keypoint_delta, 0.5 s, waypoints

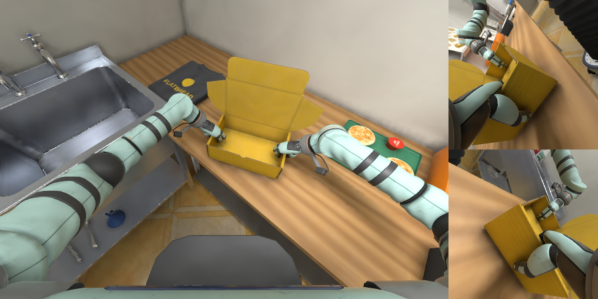R 214 563 355, 7 97 24, -95 -1 31, 4, tips 12 31 104, 17 48 105, 4 47 105. L -37 570 438, 7 97 25, -95 -1 31, 5, tips 11 -35 103, 17 -52 104, 3 -53 104. Base. Head 0 52. Camera 1426, 0 83 56, 100 0 0

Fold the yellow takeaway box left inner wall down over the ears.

R500500499496500502504500499t501517493i500488495m500493497 L498500500506501499497500501t501486494i499510496m500505498 B508469566
